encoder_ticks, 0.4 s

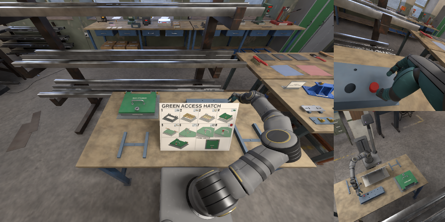R joints 69 64 60 66 -37 34 14, 608 -292 112, 23 36 -91, 87 -50 2, 22, tips 13 15 104, 13 63 105, 6 36 63. Torso joints 587. Base. Head 0 49. Camera 18 158 677, 66 0 -75, 0 -100 0
2827,2780,2732,2797,1627,2430,2207,22,13,15,104,13,63,105,6,36,63,587,0,0,2048,2048,2603

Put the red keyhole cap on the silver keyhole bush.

2795,2804,2693,2803,1612,2383,2224,22,13,15,104,13,63,105,6,36,63,587,0,0,2048,2047,2602
